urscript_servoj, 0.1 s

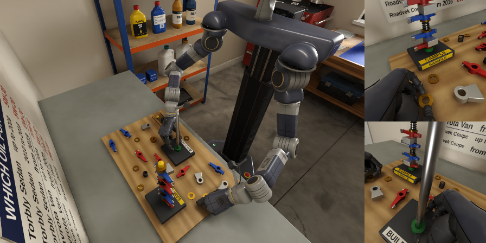R joints 48 43 -91 101 40 -53 46, 463 -1 65, -12 45 -88, 97 26 0, 26, tips 15 18 124, 15 74 126, 7 44 74, -10 40 66, -21 39 59. L joints 66 28 -54 82 59 -72 -16, 502 262 18, -8 -46 -88, -99 17 0, 12, tips 18 -27 107, 18 -65 108, 6 -43 69, -10 -40 61, -21 -39 55. Torso joints 586. Base. Camera 792 462 808, -43 -55 -72, -79 61 1
servoj([0.8297, 0.7458, -1.5796, 1.7709, 0.6927, -0.9237, 0.8085]) # right
rq_move(187) # right
set_thumb([0.015, 0.018, 0.124]) # right
set_index([0.015, 0.074, 0.126]) # right
set_middle([0.007, 0.044, 0.074]) # right
set_ring([-0.010, 0.040, 0.066]) # right
set_little([-0.021, 0.039, 0.059]) # right
servoj([1.1518, 0.4817, -0.9380, 1.4244, 1.0341, -1.2507, -0.2819]) # left
rq_move(222) # left
set_thumb([0.018, -0.027, 0.107]) # left
set_index([0.018, -0.065, 0.108]) # left
set_middle([0.006, -0.043, 0.069]) # left
set_ring([-0.010, -0.040, 0.061]) # left
set_little([-0.021, -0.039, 0.055]) # left
set_torso([0.586])
set_base([0.000, 0.000, 0.0000])

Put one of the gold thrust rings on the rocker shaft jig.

servoj([0.8413, 0.8071, -1.5323, 1.7493, 0.7828, -0.9337, 0.7731]) # right
rq_move(190) # right
set_thumb([0.015, 0.020, 0.124]) # right
set_index([0.015, 0.074, 0.125]) # right
servoj([1.1453, 0.4972, -0.9318, 1.4672, 1.0307, -1.2799, -0.2341]) # left
rq_move(230) # left
set_thumb([0.017, -0.028, 0.106]) # left
set_index([0.018, -0.060, 0.106]) # left
set_middle([0.006, -0.043, 0.067]) # left
set_ring([-0.010, -0.040, 0.059]) # left
set_little([-0.021, -0.040, 0.054]) # left
set_base([0.000, 0.000, -0.0001])
